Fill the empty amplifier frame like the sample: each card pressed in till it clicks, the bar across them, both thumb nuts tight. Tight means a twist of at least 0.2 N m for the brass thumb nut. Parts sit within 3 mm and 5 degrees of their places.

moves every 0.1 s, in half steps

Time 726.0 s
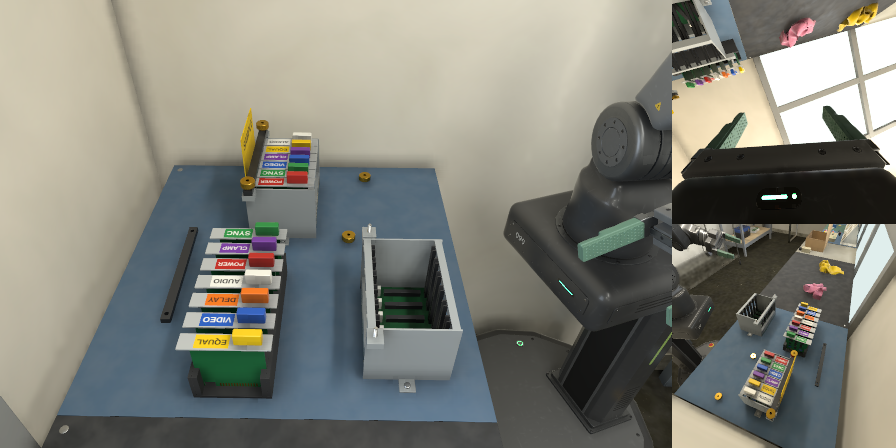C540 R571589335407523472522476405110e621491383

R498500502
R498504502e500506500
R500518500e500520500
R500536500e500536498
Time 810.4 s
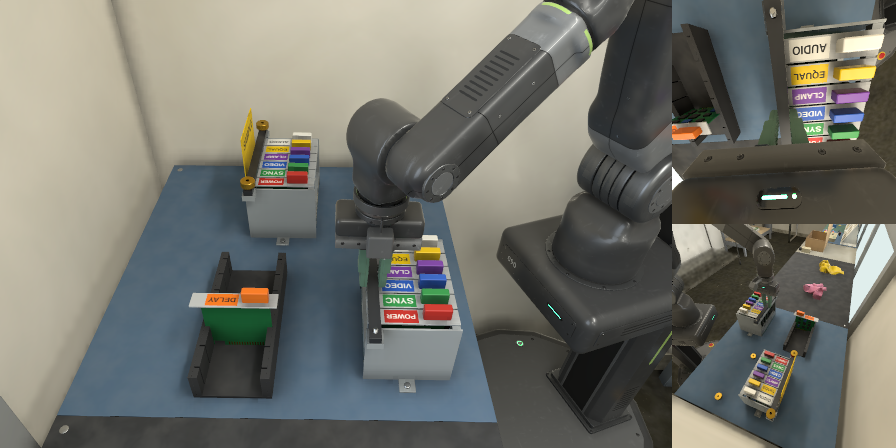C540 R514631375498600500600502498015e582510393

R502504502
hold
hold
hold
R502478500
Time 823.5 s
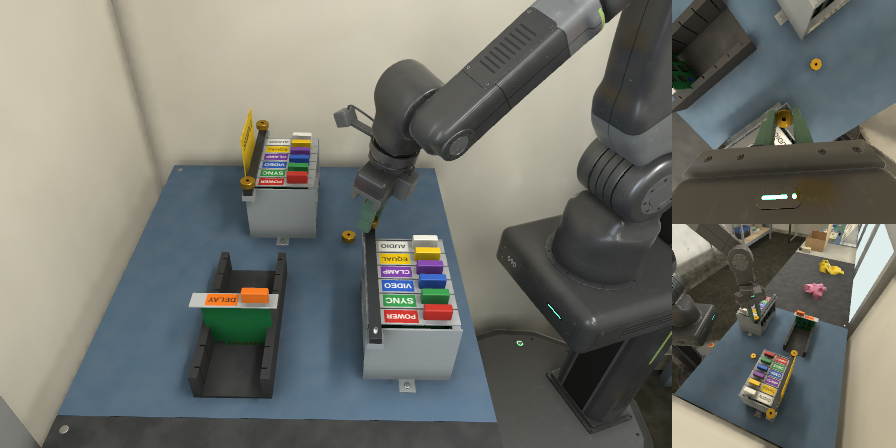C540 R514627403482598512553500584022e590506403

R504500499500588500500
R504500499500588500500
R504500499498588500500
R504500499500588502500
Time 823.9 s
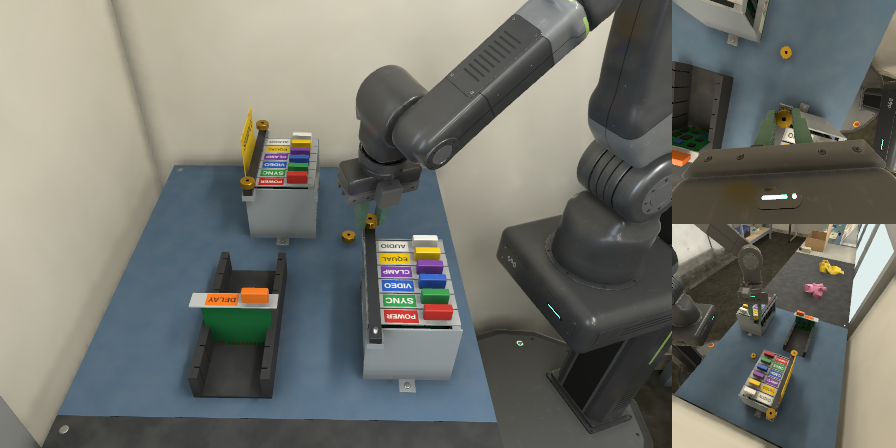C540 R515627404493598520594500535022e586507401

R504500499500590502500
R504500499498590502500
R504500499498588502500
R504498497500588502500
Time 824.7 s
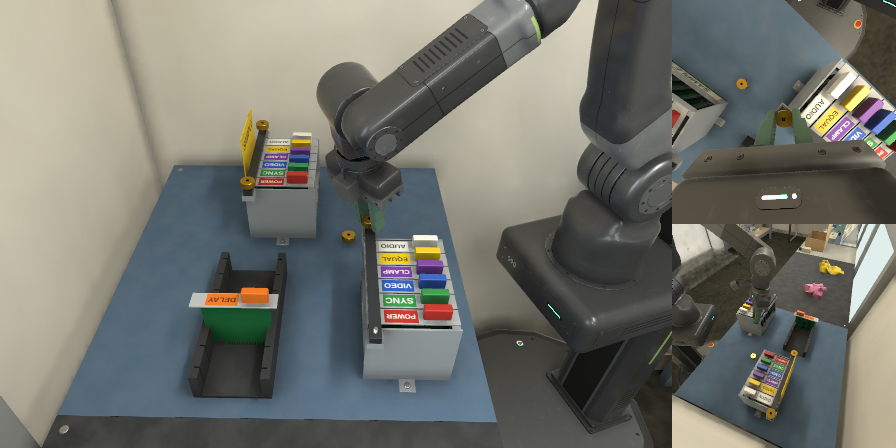C540 R515627404516598514566500425022e577510400

hold
hold
hold
R502500502
hold
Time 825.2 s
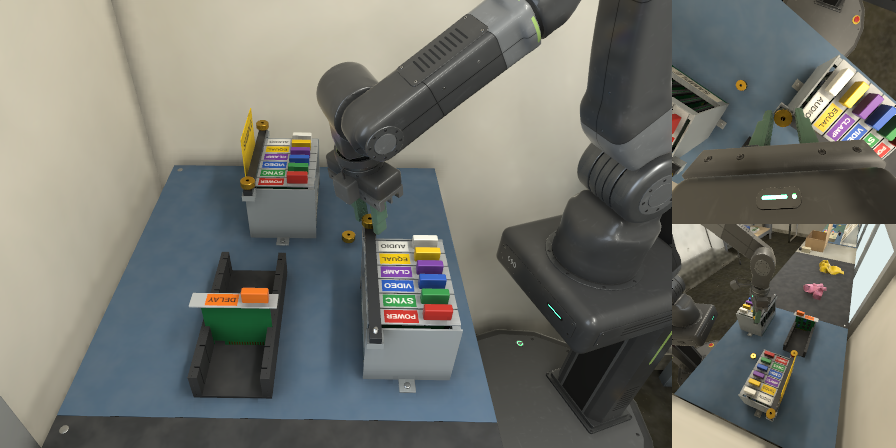C540 R515627403516598514565501424031e577511400

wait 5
R502500502
hold
hold
hold
R500498502498478500500
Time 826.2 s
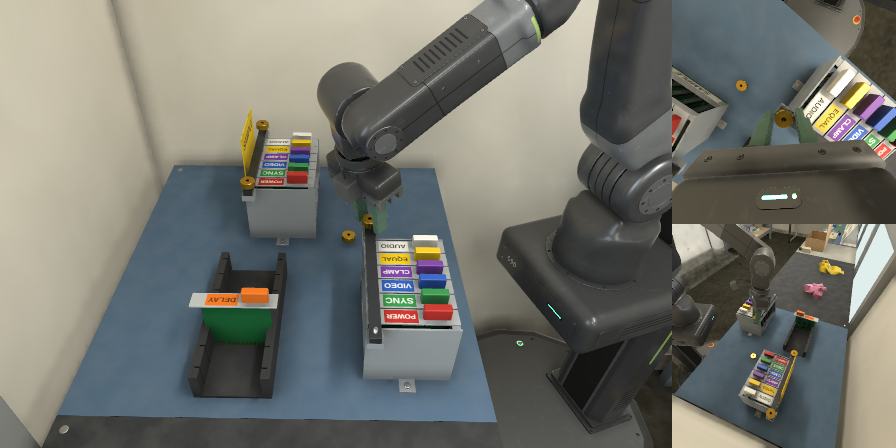C540 R515628404515598514566501425031e577510400

R500498502496454503500
R502500500495426503500
R500500500495406503500
R500500500493396504500
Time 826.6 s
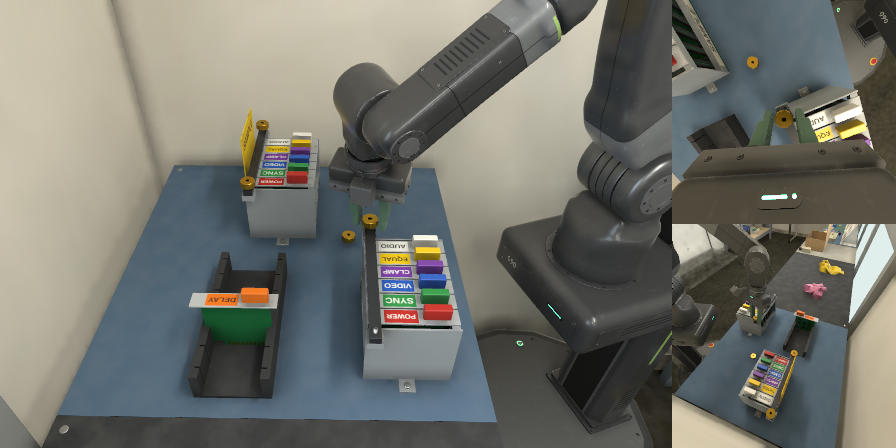C540 R515628404504599516597500474031e580509400

R500498500492394502500
R500498500492394500500
R500500500493394497500
R502502500493396495500
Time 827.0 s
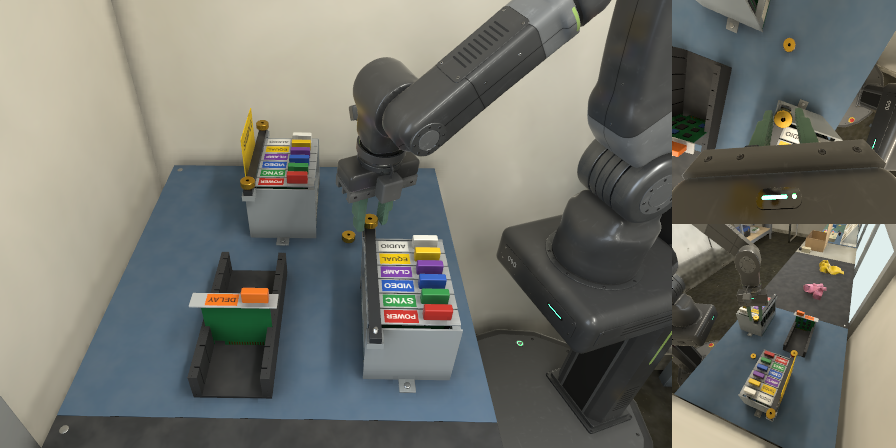C540 R515628403495599510586500550031e585507402

R500500498493396493500
R500498500495394493500
R502500500496394493500
R502500500498394492500
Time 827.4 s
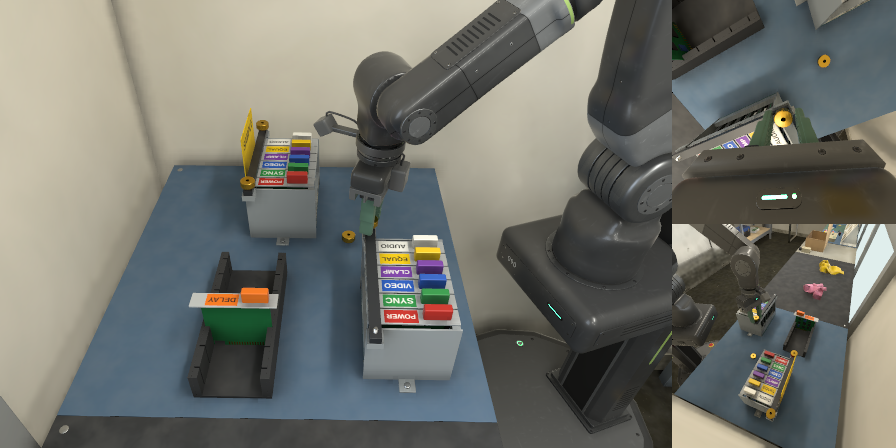C540 R515628403496600502526499597031e586507404

R502500500498394492500
R502500500501394494500
R502498500501394496500
R502498500502394498500
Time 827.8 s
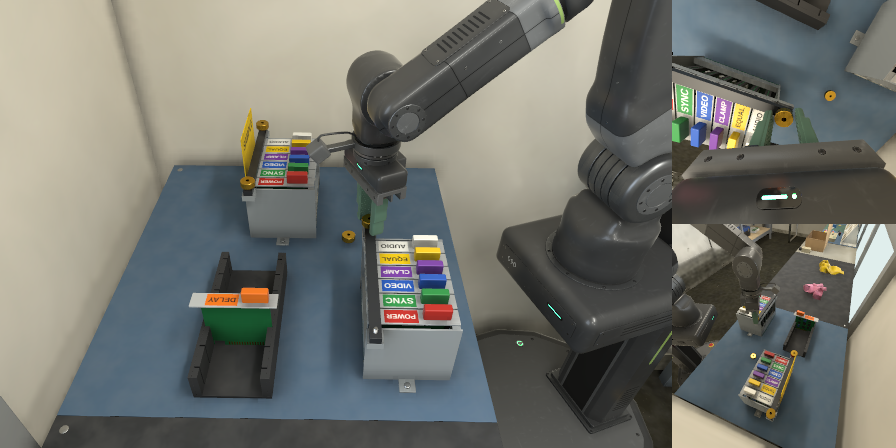C540 R515628403499600500459500591031e584507404

R502500500502394498500
R502500500502394500500
R502500500500394500500
R502498502500394500500
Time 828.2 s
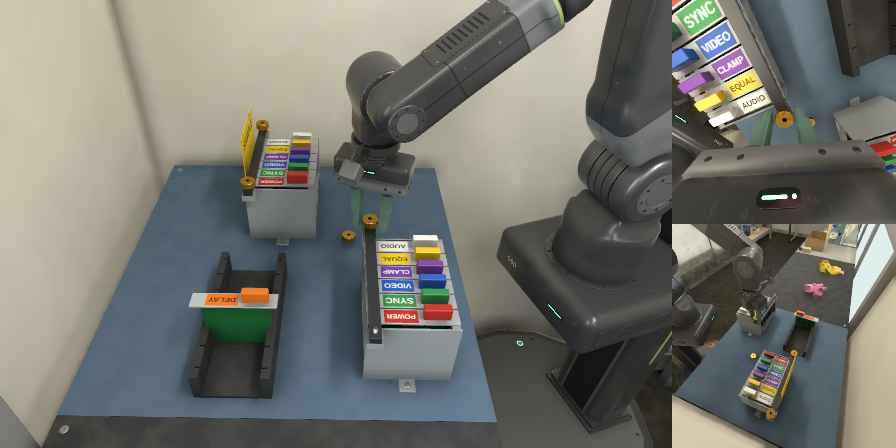C540 R515628403500600501406500535031e584507404

R500498502500394500500
R500498500500394500500
R502500500500394500500
R502500500500394500500
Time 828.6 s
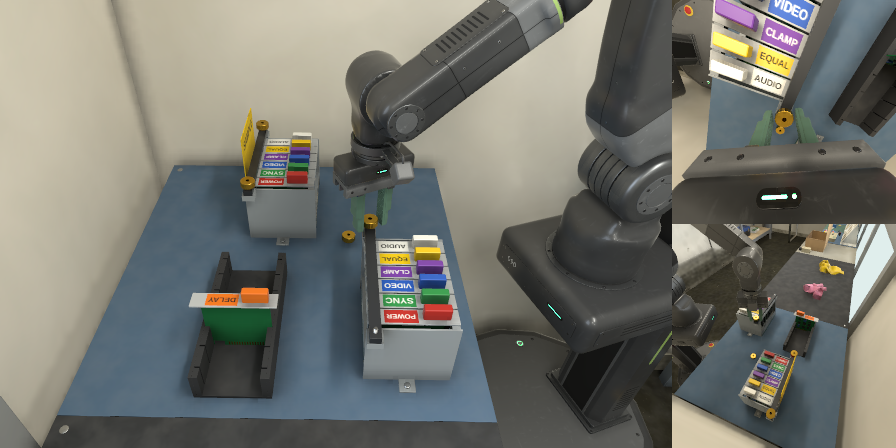C540 R515628403500600500414500450031e584507404

R502500500500394500500
R502498500500396500500
R502498500500398500500
R502498500500416500500
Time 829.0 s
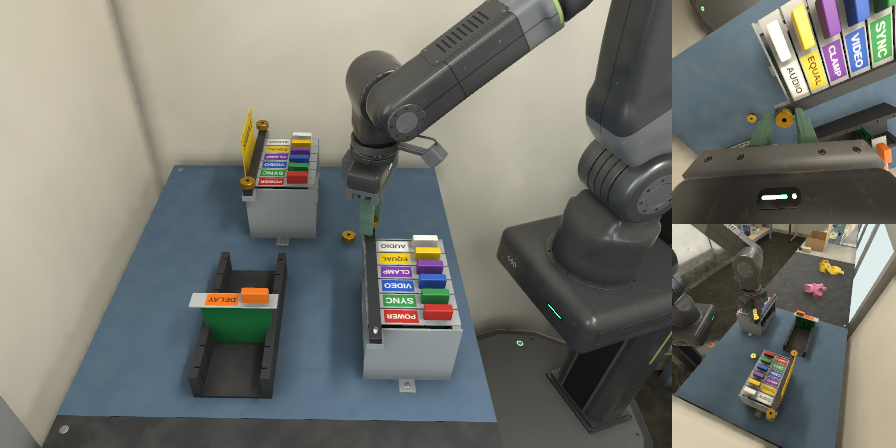C540 R515628403500600500472500404031e584507404

R502500500500440500488
R500500502500468500500
R500500502500488500500
hold
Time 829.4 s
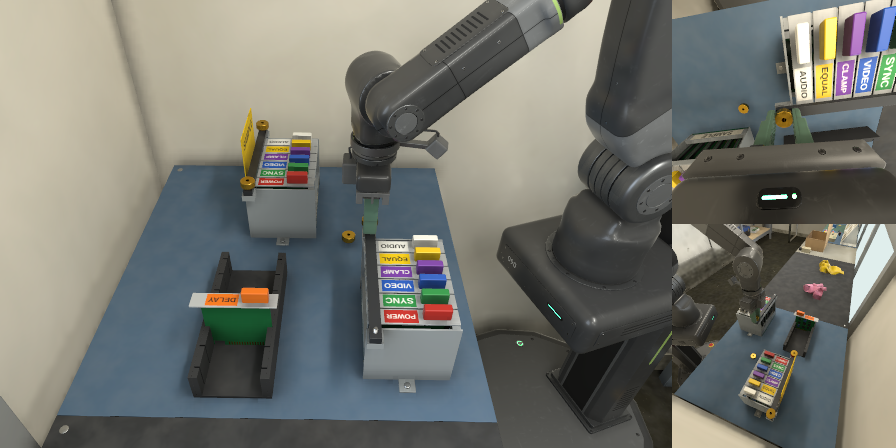C540 R515628403500600500493500400023e584507404

hold
hold
R502498502500528500495
R502498502500558500500
R502498502500582500500
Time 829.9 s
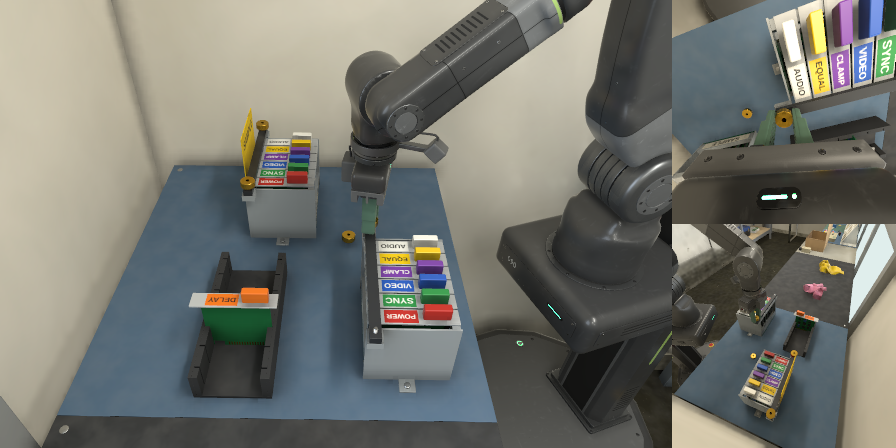C540 R515628403500600500472500404023e584507404

R502498502500600500500
R502498502500608500500
R502498502500610500500
R502498502500610500500
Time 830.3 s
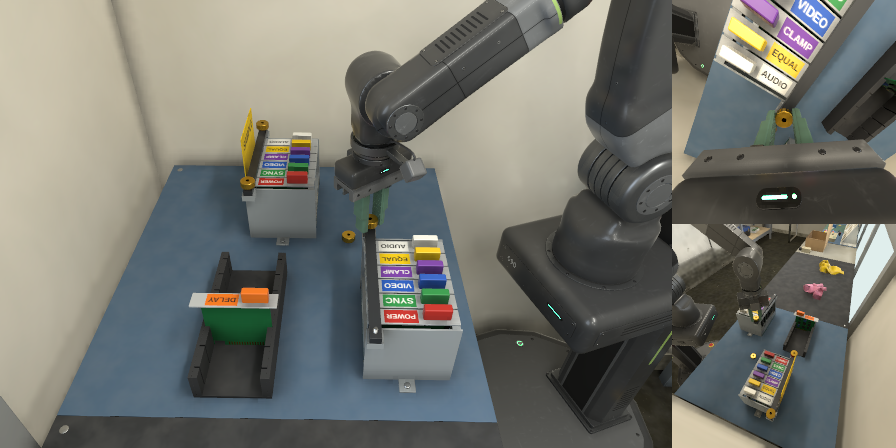C540 R515628403500600500414500449023e584507404

R502498502500610500500
R502498502500610502500
R502498502500610502500
R502498502500610500500
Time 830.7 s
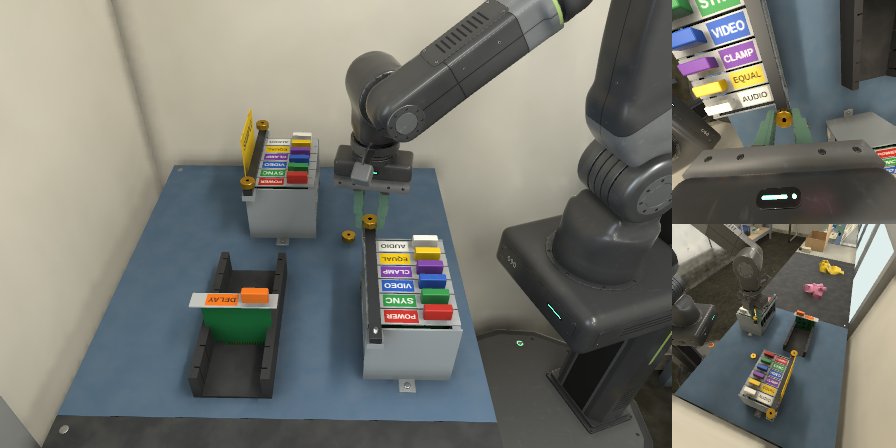C540 R515628403500600500404500527023e584507404

R502498502500610500500
R502498502500610500500
R502498502500610500500
R502498502500610500500
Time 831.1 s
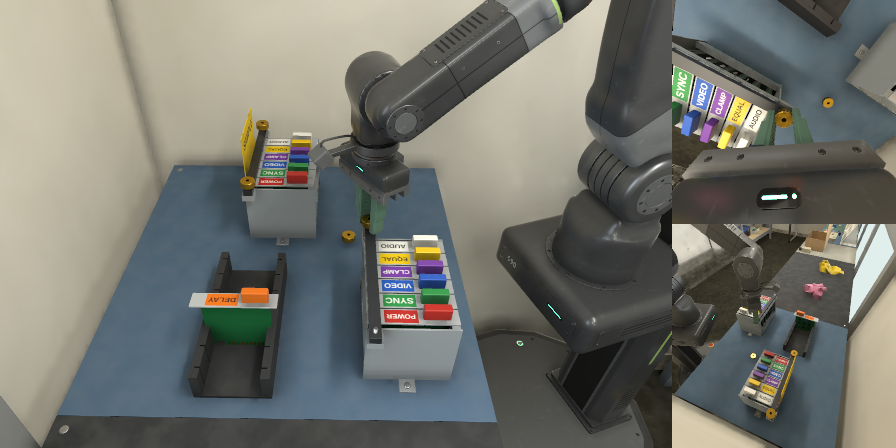C540 R515628403500600500453500589023e584507404

R502498502500610500500
R502498502500610500500
R502498502500610502500
R502498502500610502500
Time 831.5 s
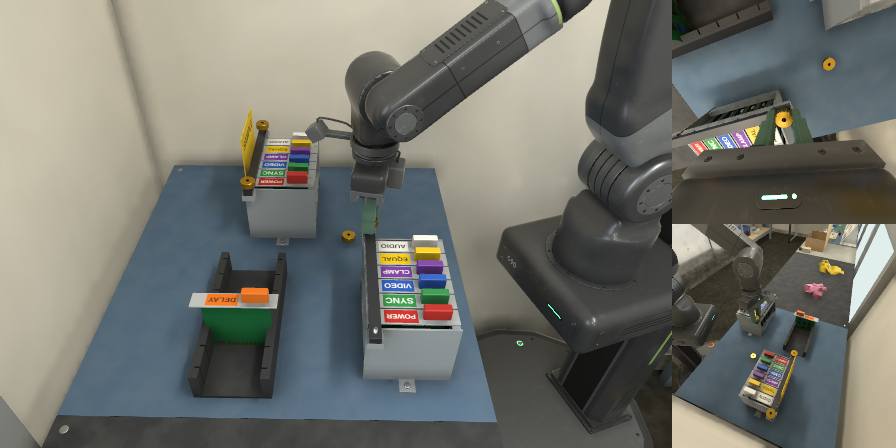C540 R515628403500600500523500597023e584507404

R502498502500610500500
R502498502500610500500
R502498502500608500500
R502498502500608500500
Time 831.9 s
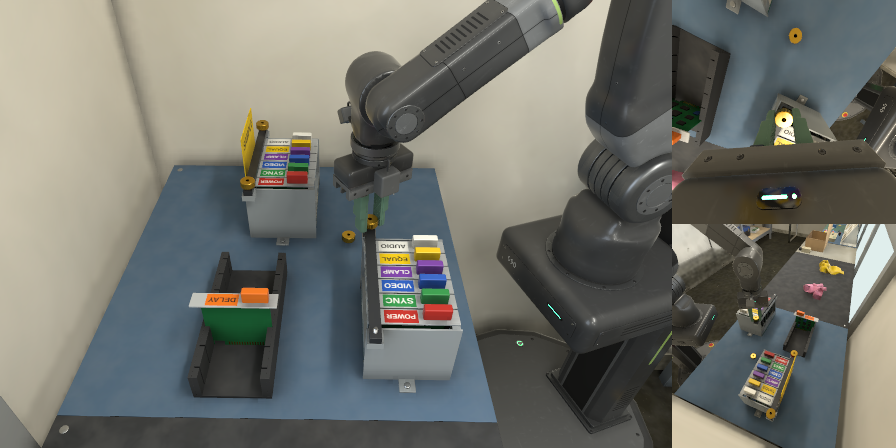C540 R515628403500600500591500542023e584507404

R502498502500610500500
R502498502500610500500
R502498502500608500500
R502498500500608502500
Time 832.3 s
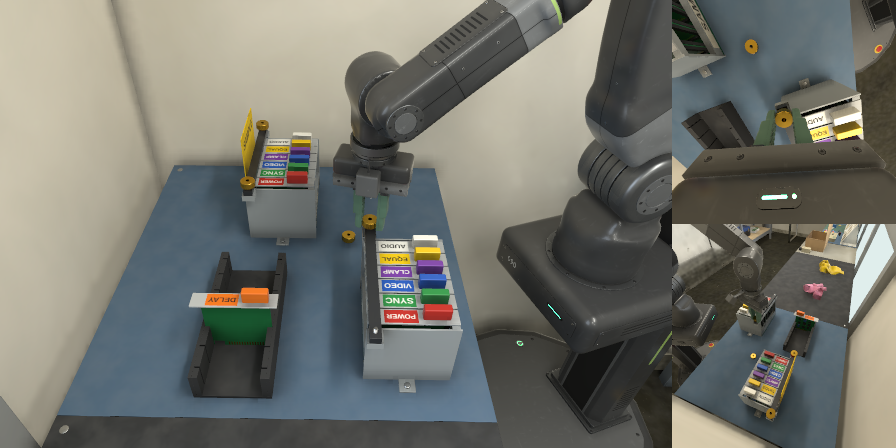C540 R515628403500600500593500463023e583507404

R502498502500606502500
R502498502500592500500
R502498502500572500510
R502498502500540502507
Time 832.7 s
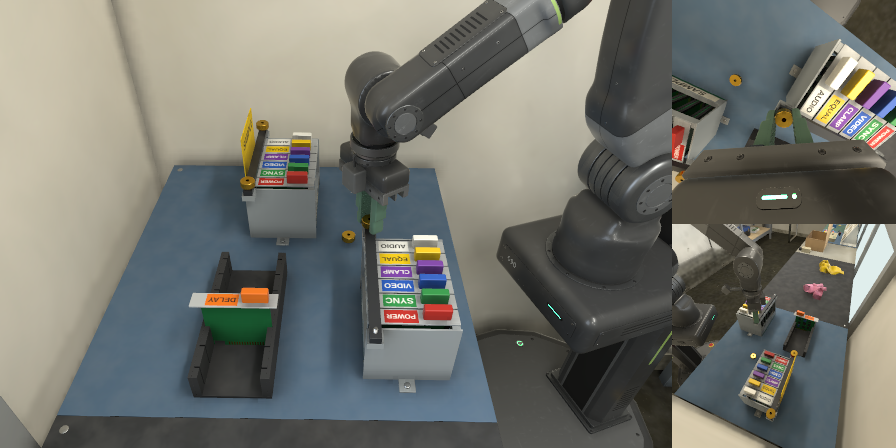C540 R515628403500600500550500413023e583507404

hold
hold
R502498502500500500500
R502498500
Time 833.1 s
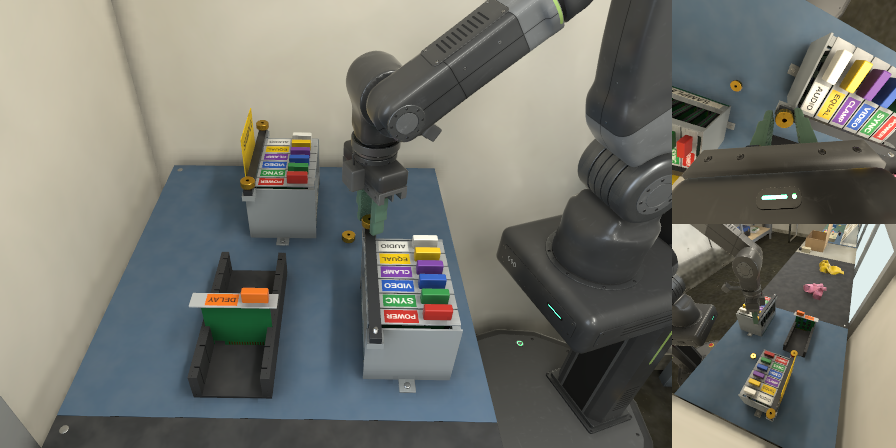C540 R515628403500600500544500410030e584507404

hold
hold
hold
R500498500500474500500
R500498500500444500500
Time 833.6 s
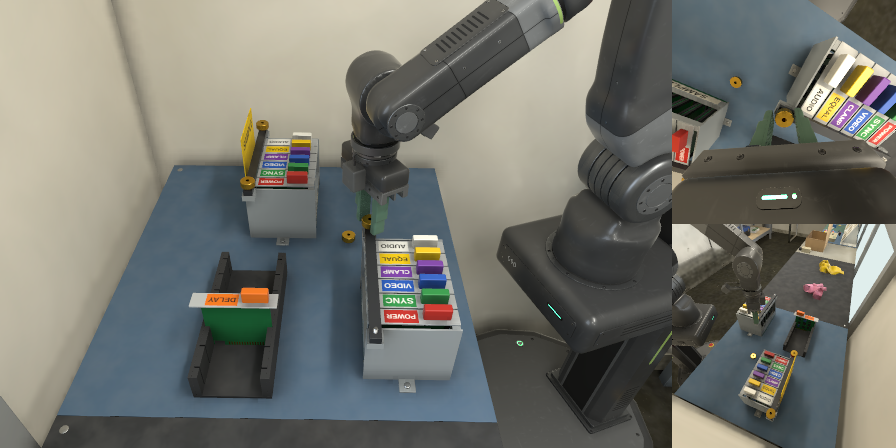C540 R515628403500600500556500417030e584507404

R502500500500420500500
R502500500500404500500
R502498500502396500500
R502498500502394500500
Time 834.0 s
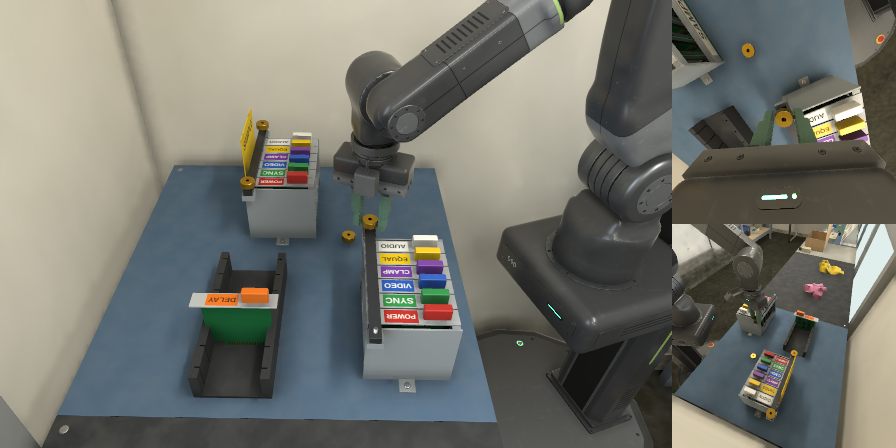C540 R515628403500600501596500473030e584507404

R502500502500394500500
R500500502500396500500
R500498500500396500500
R502498500500394498500
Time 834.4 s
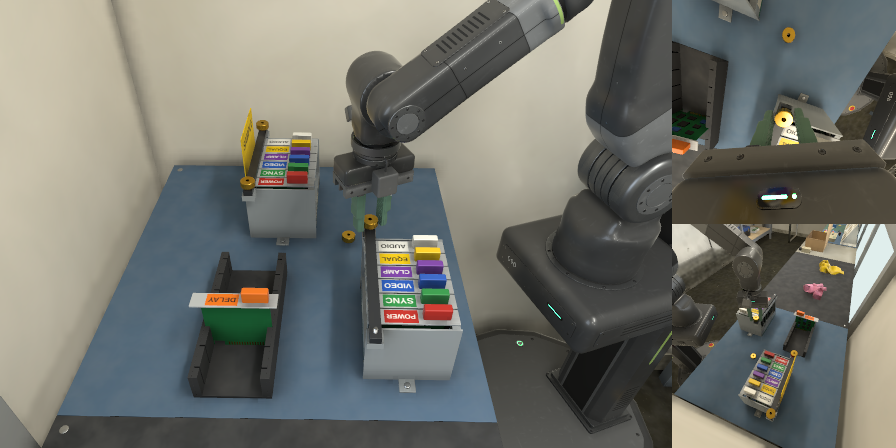C540 R515628403500600501587500549030e584507404

R502498500500394498500
R502500500500396500500
R502500500500396500500
R502500502500394500500
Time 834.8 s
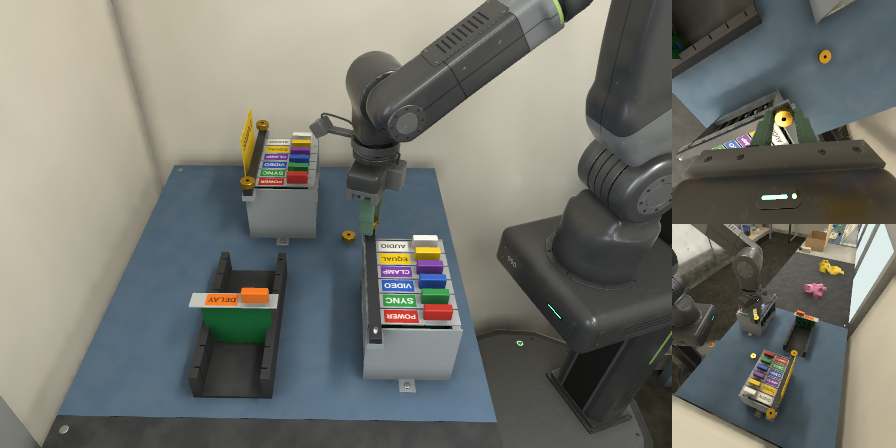C540 R515628403500600500528500596030e584507404

R500498502500394500500
R502498500500394500500
R502498500500394500500
R502500500500396500500
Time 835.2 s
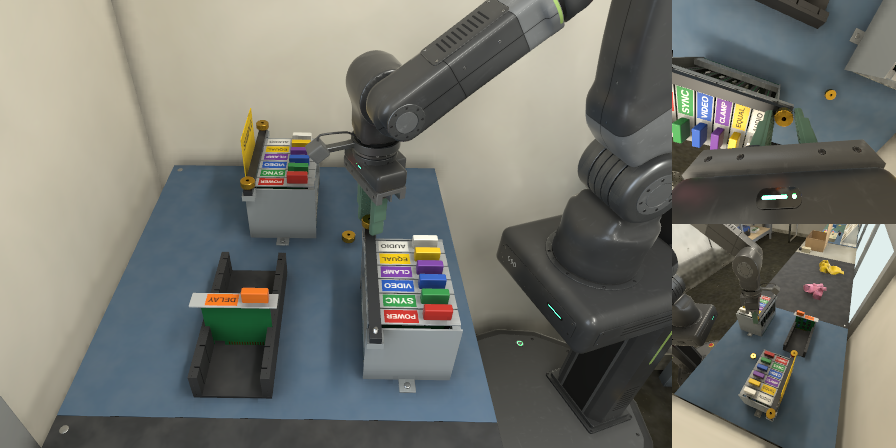C540 R515628403500600500460500592030e584507404

R500500500502396500500
R502500500502394500500
R502498500500394500500
R502498502500394500500
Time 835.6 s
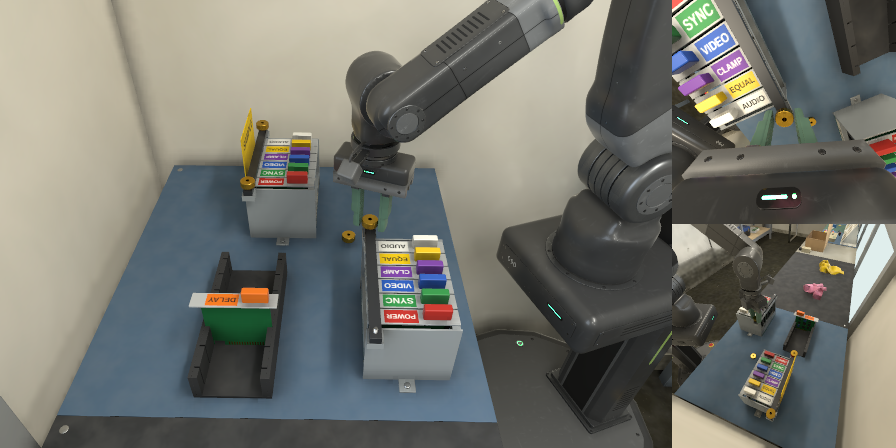C540 R515628403500600500404500528030e584507404

R500498502500394500500
R502500500500396500500
R502500500500396500500
R502500500500394500500
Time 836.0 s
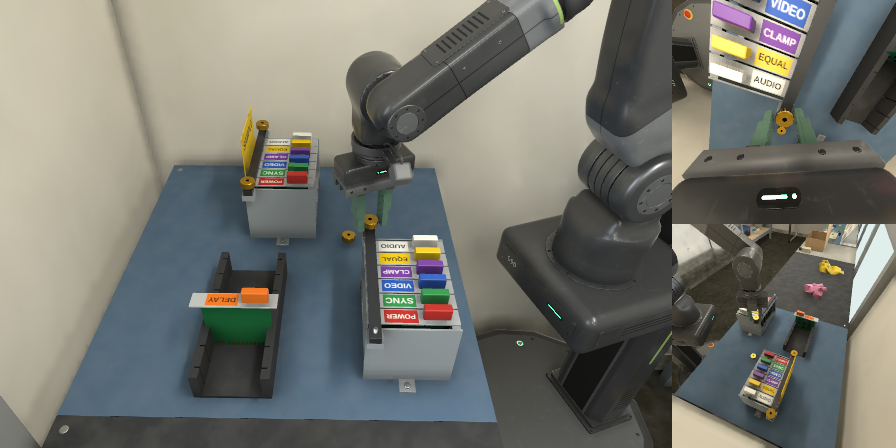C540 R515628403500600500408500461030e584507404

R500498500500394500500
R500498500500398500500
R502498500500418500500
R502500500500444500500
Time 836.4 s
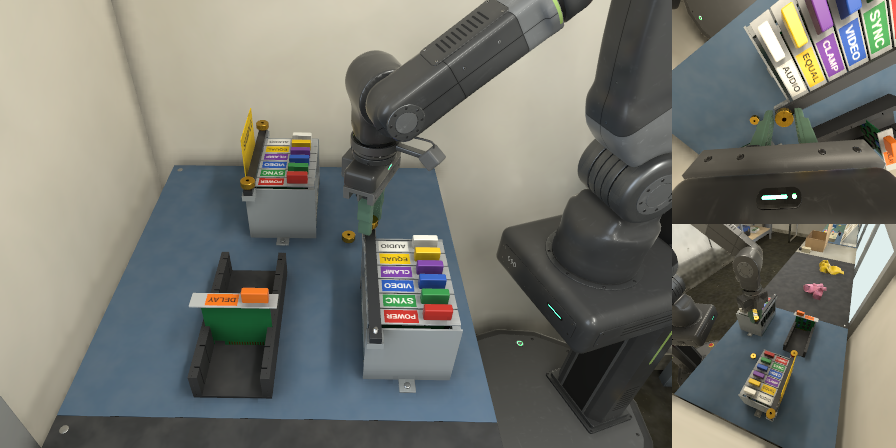C540 R515628403500600500456500410030e584507404

R502500500500472500500
R502500502500490500500
hold
R502498500500500500489
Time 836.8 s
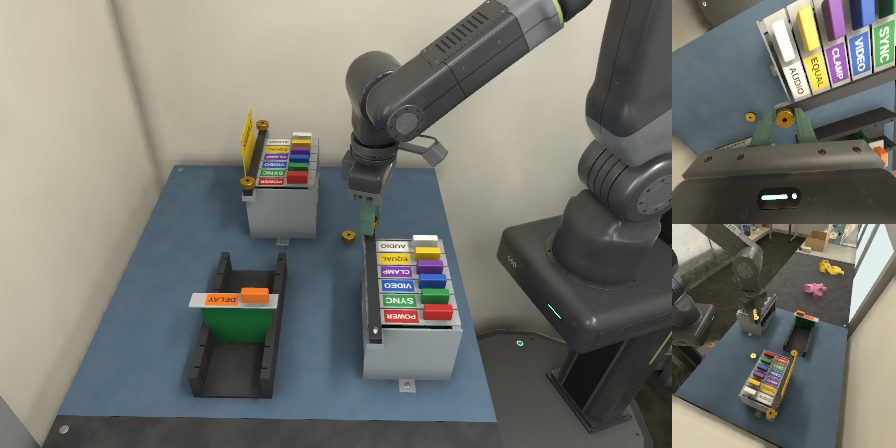C540 R515628403500600500468500405030e584507404

hold
R500500500
hold
hold
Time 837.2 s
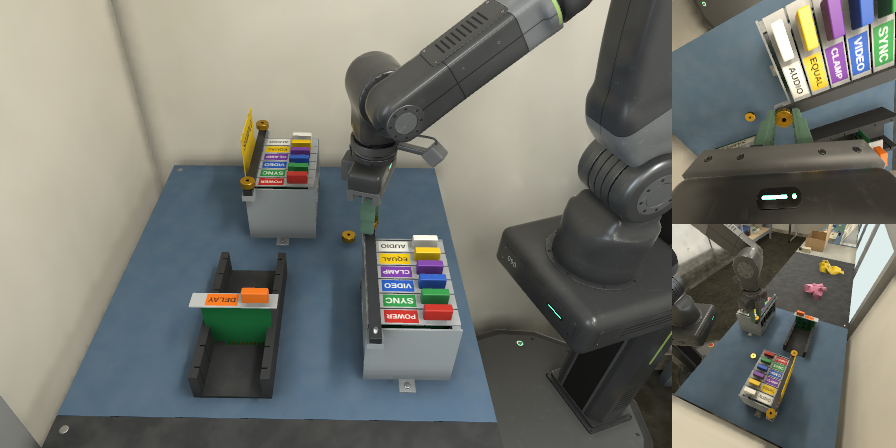C540 R515628403500600500468500405023e584507404

hold
hold
R502500502500500500495
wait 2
R502500502500528500500
R502500502500560500500
R502500502500586500500
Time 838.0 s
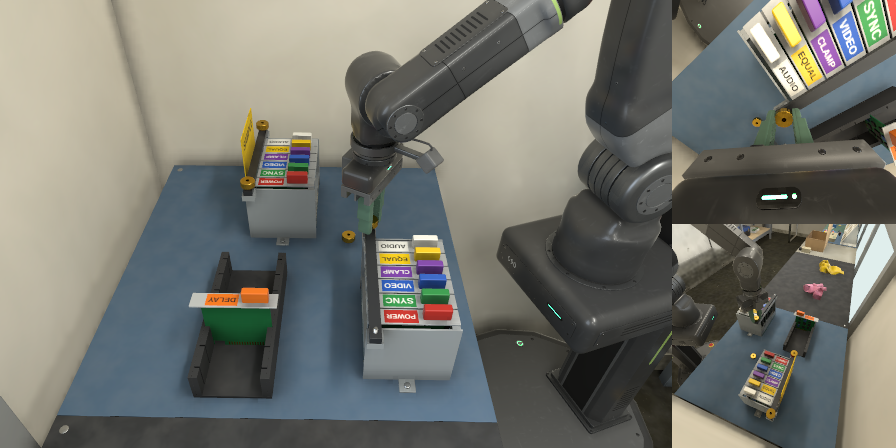C540 R515628403500600500443500418023e584507404

R502500502500602500500
R502500502500612500500
R502500502500614502500
R502500502500614502500
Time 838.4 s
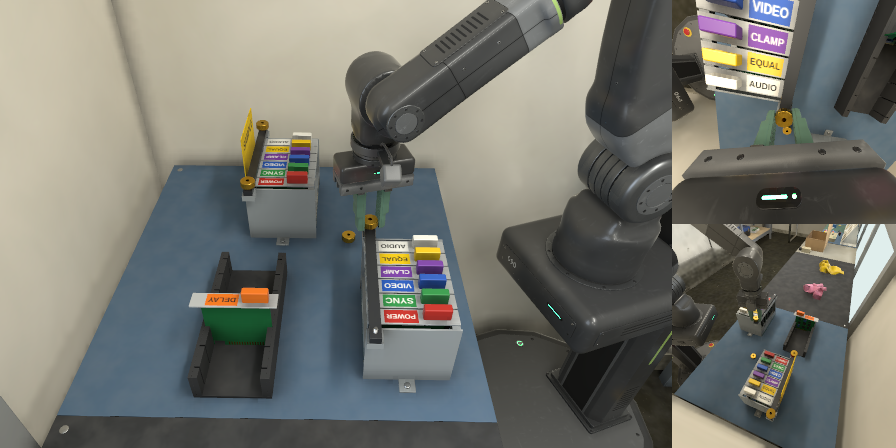C540 R515628403500600500401500485023e584507404

R502500502500614500500
R502500502500614500500
R502500502500612500500
R502500502500612500500
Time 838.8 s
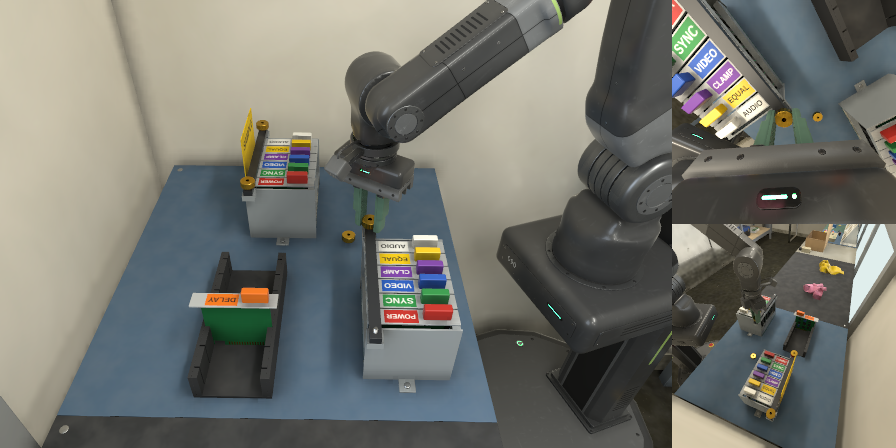C540 R515628403500600500416500555023e584507404

R502500502500614500500
R502500502500614502500
R502500502500612502500
R502500502500612500500
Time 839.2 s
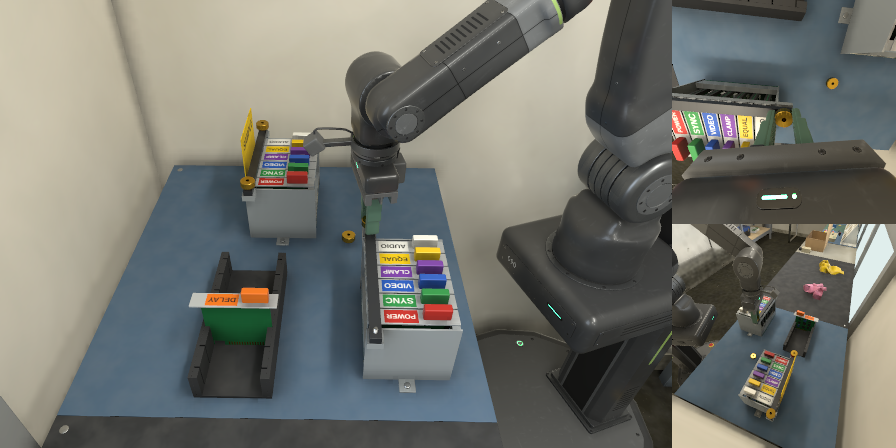C540 R515628403500600500494500600023e584507404

R502498502500612500500
R502498502500612500500
R502498502500614500500
R502498502500614502500
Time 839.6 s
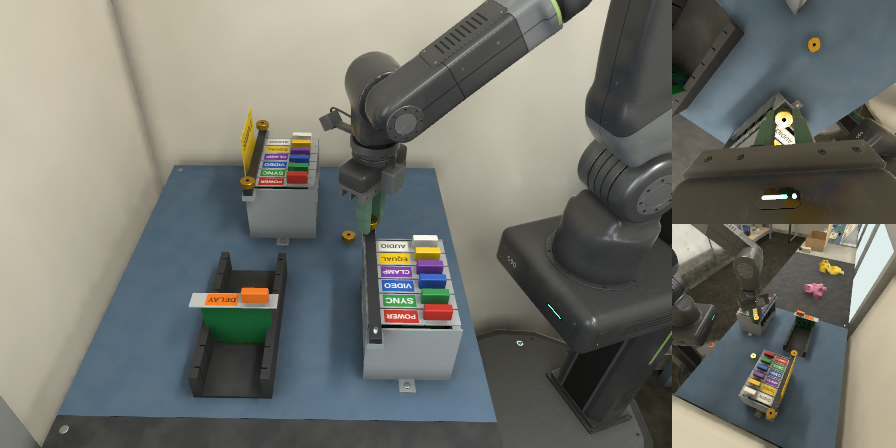C540 R515628403500600500571500571023e583507404

R502498502500612502500
R502498502500612500500
R502498502500612500500
R502498502500612500500
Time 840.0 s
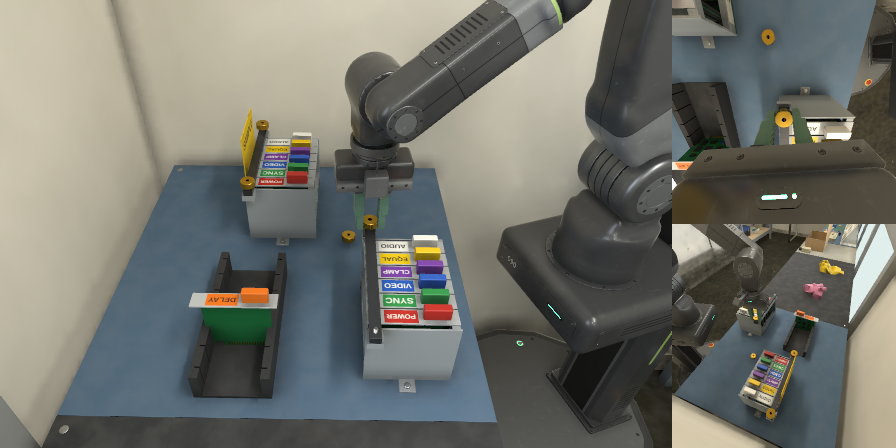C540 R515628403500600500600500496023e583507404

R502498502500612502500
R502498502500612502500
R502498502500610502500
R502498502500594502500
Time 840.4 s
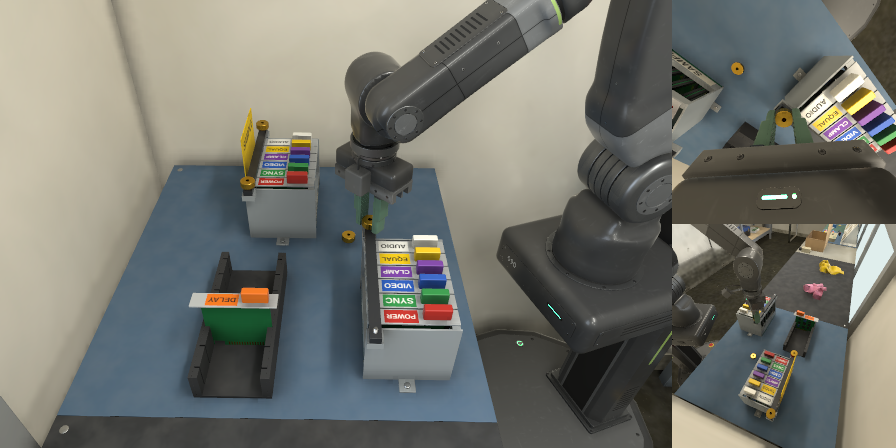C540 R515628403500600500566500425023e583507404

R502498502500572502510
R502498502500542502507
hold
hold
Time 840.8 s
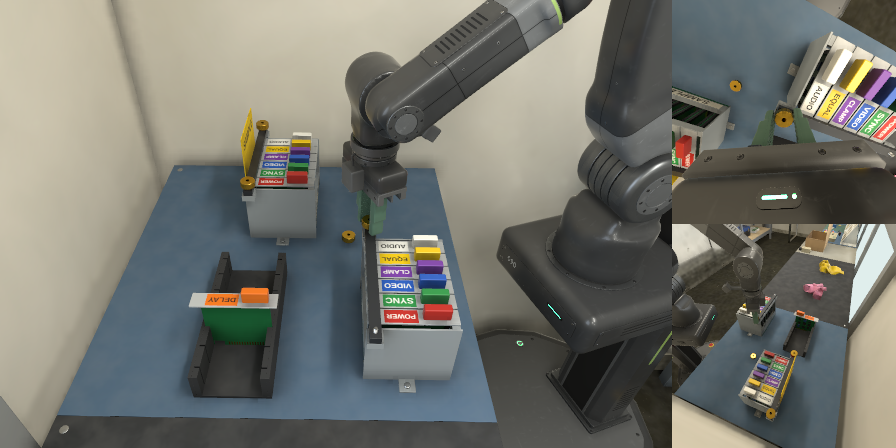C540 R515628403500600500544500410027e584507404

hold
hold
hold
hold
R502498500500474500500
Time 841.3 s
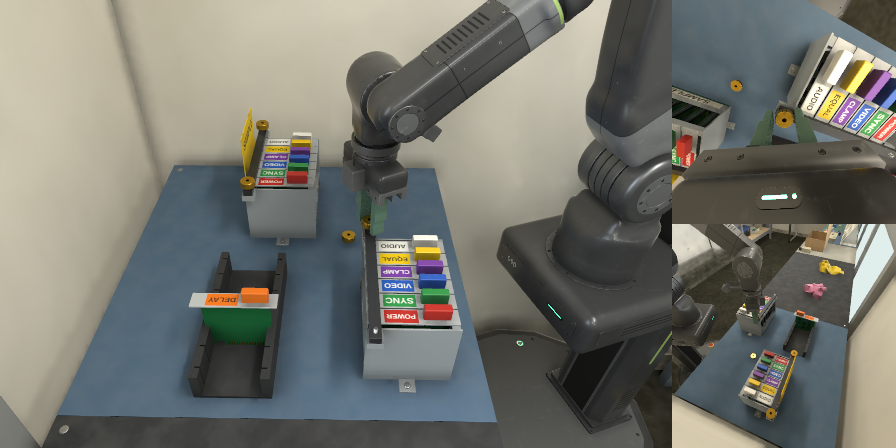C540 R515628403500600500545501411030e584507404

R502500500500444500500
R500500500500420500500
R500500500500404500500
R502498500500396500500
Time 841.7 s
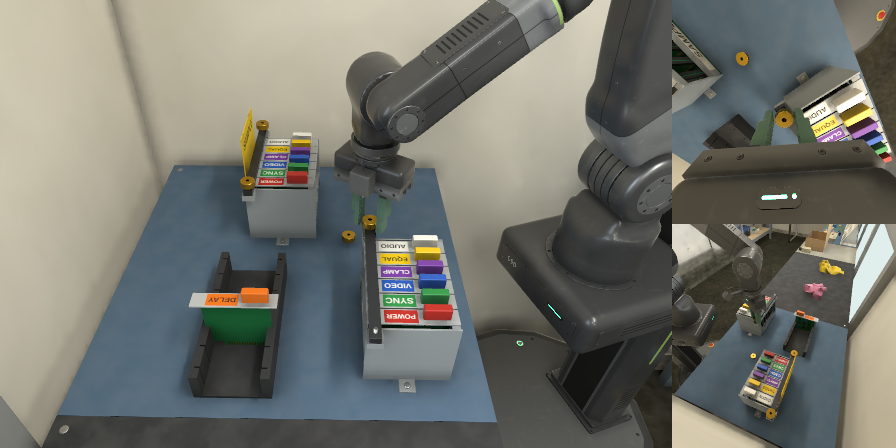C540 R515628403499600500589501455030e584507404

R502498500500396500500
R502498500502396500500
R502500500502394500500
R502500500500394498500
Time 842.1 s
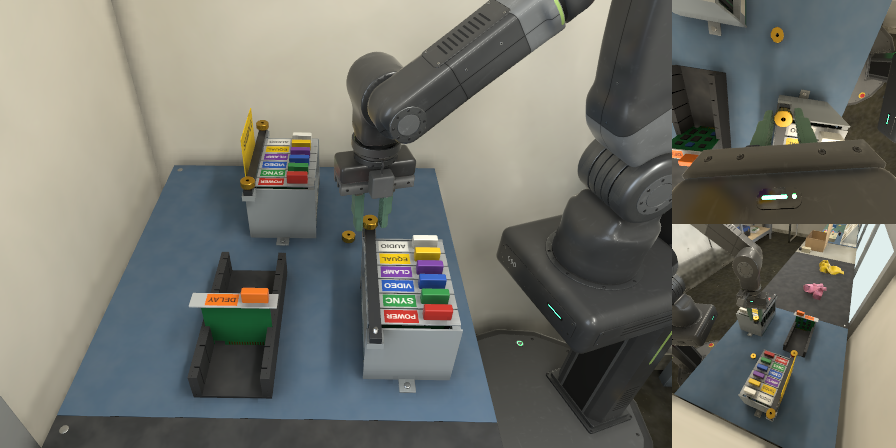C540 R515628403500600501595500531030e584507404

R500498502500394498500
R500498502500394500500
R502500500500396500500
R502500500500396500500
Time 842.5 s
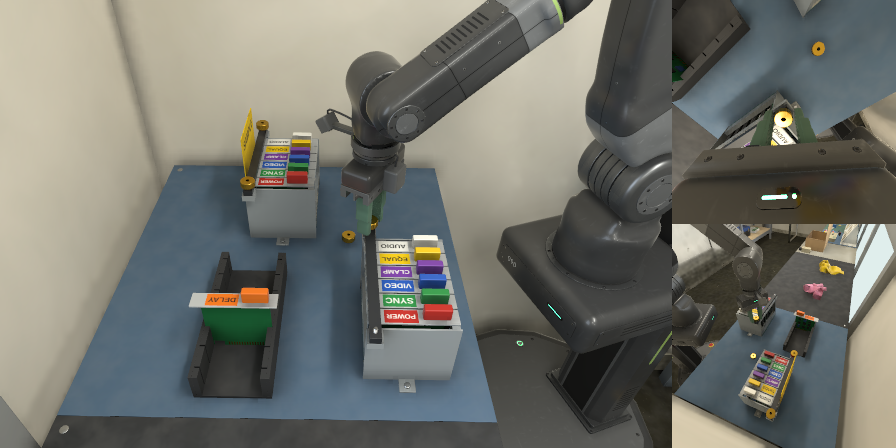C540 R515628403500600500546500589030e584507404

R502500500500394500500
R502498500500394500500
R502498500500394500500
R500498500502396500500
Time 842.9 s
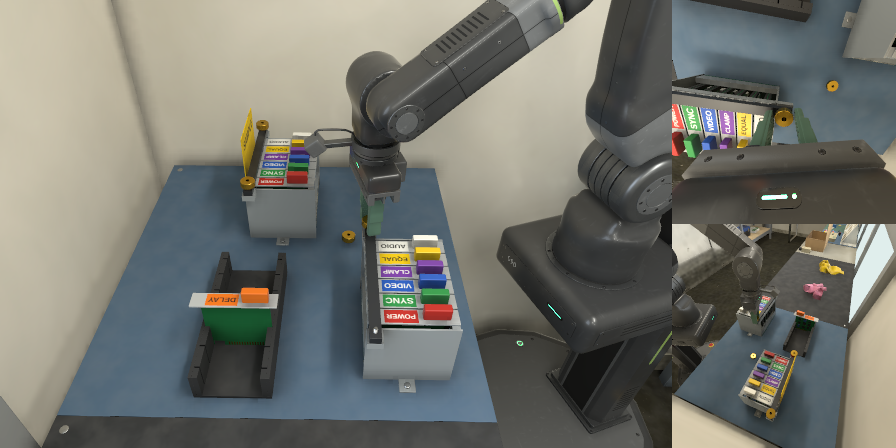C540 R515628403500600500469500595030e584507404

R500500502502396500500
R502500500500394500500
R502500500500394500500
R502498500500394500500
